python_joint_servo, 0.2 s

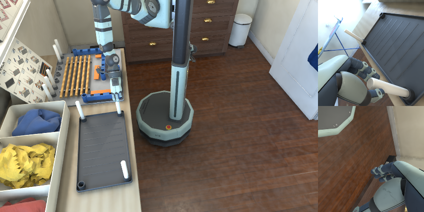R joints -10 3 4 29 36 63 6, -97 -347 558, -15 -52 -84, 96 12 -25, 81, tips 13 -10 103, 18 89 104, 3 90 105, -11 90 102. L joints 143 40 -55 123 19 17 54, 127 603 962, -3 0 -100, 41 -91 -2, 14, tips 12 -23 104, 20 -50 105, 5 -50 106, -9 -36 47. Torso joints 824. Base. Camera -311 1388 1854, 17 -65 -74, -97 -25 0
right.servo_j([-0.168, 0.058, 0.062, 0.501, 0.620, 1.103, 0.100])
right.gripper.move(0.081)
right.move_thumb(0.013, -0.010, 0.103)
right.move_index(0.018, 0.089, 0.104)
right.move_middle(0.003, 0.090, 0.105)
right.move_ring(-0.011, 0.090, 0.102)
left.servo_j([2.487, 0.705, -0.963, 2.150, 0.339, 0.304, 0.951])
left.gripper.move(0.014)
left.move_thumb(0.012, -0.023, 0.104)
left.move_index(0.020, -0.050, 0.105)
left.move_middle(0.005, -0.050, 0.106)
left.move_ring(-0.009, -0.036, 0.047)
torso.move(0.824)
base.move(0.000, 0.000, 0.000)

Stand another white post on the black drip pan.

right.servo_j([-0.169, 0.058, 0.061, 0.500, 0.618, 1.102, 0.099])
left.servo_j([2.506, 0.684, -0.983, 2.162, 0.330, 0.293, 0.942])
left.gripper.move(0.015)
left.move_index(0.020, -0.051, 0.105)
